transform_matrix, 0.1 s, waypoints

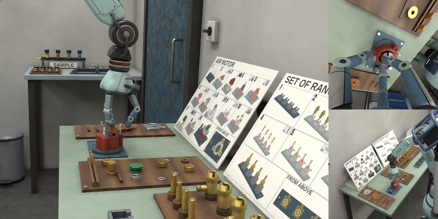R 380 25 82, -9 2 -100, -99 14 9, 22, tips 0 -41 147, 7 2 146, -7 2 146. Base. Camera 225 -1052 364, 27 94 -22, 96 -26 4
matrix: -0.138 -0.987 -0.088 0.380 -0.990 0.137 0.022 0.025 -0.010 0.090 -0.996 0.082; gripper: 0.022; thumb: 0.000 -0.041 0.147; index: 0.007 0.002 0.146; middle: -0.007 0.002 0.146
base: 0.000 0.000 0.000

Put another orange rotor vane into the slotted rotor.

matrix: -0.138 -0.986 -0.088 0.380 -0.990 0.137 0.022 0.026 -0.009 0.091 -0.996 0.081; gripper: 0.020; index: -0.008 0.001 0.138; middle: 0.007 0.001 0.139
